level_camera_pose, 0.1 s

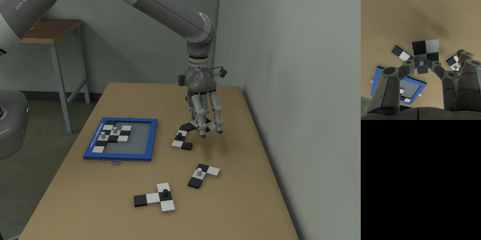R 68 481 841, 3 100 -3, 40 -3 -92, 7, tips 0 -15 175, 30 95 176, 0 16 177, -30 99 175. Base. Camera 588, 1 51 86, 100 -3 0
R517620460503600497540497408007t500500500i500500500m500500500r500500500 B500500500

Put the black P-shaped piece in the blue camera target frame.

R503620463504600497565495424000t500519491m500468484r500496501
